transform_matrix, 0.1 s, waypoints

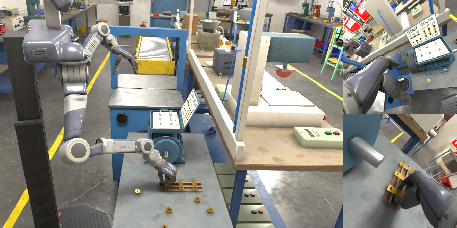R 442 -343 767, -1 1 -100, 95 -32 -1, 7, tips 15 30 124, 15 61 125, 6 43 72, -10 40 63, -21 39 57. L 351 88 1182, 0 0 -100, -100 0 0, 96, tips 15 12 123, 21 -106 124, 4 -106 125, -13 -107 122, -28 -104 102. Base. Camera 10 -1350 1631, 36 83 -42, 93 -37 5
right matrix: 0.319 0.948 -0.005 0.442 0.948 -0.319 0.006 -0.343 0.004 -0.007 -1.000 0.767; gripper: 0.007; thumb: 0.015 0.030 0.124; index: 0.015 0.061 0.125; middle: 0.006 0.043 0.072; ring: -0.010 0.040 0.063; little: -0.021 0.039 0.057
left matrix: 0.000 -1.000 -0.002 0.351 -1.000 0.000 0.002 0.088 -0.002 0.002 -1.000 1.182; gripper: 0.096; thumb: 0.015 0.012 0.123; index: 0.021 -0.106 0.124; middle: 0.004 -0.106 0.125; ring: -0.013 -0.107 0.122; little: -0.028 -0.104 0.102
base: 0.000 0.000 0.000

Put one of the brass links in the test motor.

right matrix: 0.316 0.949 -0.006 0.441 0.949 -0.316 0.005 -0.344 0.003 -0.007 -1.000 0.786; gripper: 0.000; thumb: 0.015 0.037 0.123; index: 0.016 0.056 0.124; middle: 0.006 0.043 0.068; ring: -0.010 0.040 0.059; little: -0.020 0.040 0.055
left matrix: 0.000 -1.000 -0.001 0.351 -1.000 0.000 0.001 0.088 -0.001 0.001 -1.000 1.182
